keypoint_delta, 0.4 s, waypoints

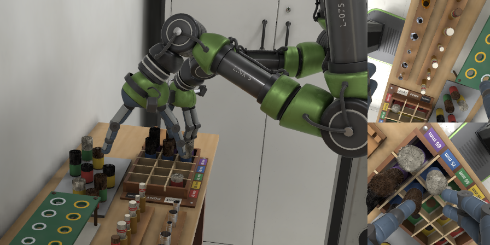R 16 574 1409, 0 100 0, 71 0 -70, 34, tips 0 -26 145, 12 25 147, -12 25 147. L -55 452 1043, 0 100 0, -99 0 -13, 126, tips 0 75 145, 12 -74 147, -12 -74 147. Base. Camera 675, 2 36 93, 100 -5 0

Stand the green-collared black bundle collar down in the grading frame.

R347497461500500493487500493t500500500i500500500m500500500 L498501500501499500501499500
